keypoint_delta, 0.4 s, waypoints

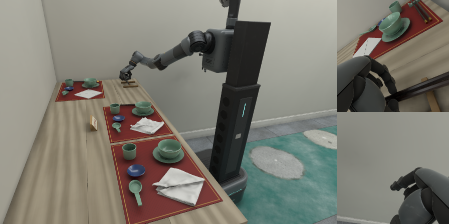R 360 441 1932, 0 100 0, 3 0 100, 67, tips 17 -11 122, 28 100 125, 6 44 75, -13 41 66. L -329 500 1650, 0 100 0, 81 0 59, 3, tips 18 -31 108, 25 -55 109, 6 -45 64, -14 -43 56. Base. Camera 1319, 2 42 91, 100 -5 0

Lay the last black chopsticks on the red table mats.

R500500500501500519500500480t499516501i499490500m500500499r500500499 L500431500495501498503501503t501494498i499506497m500500500r500501500 B500500500
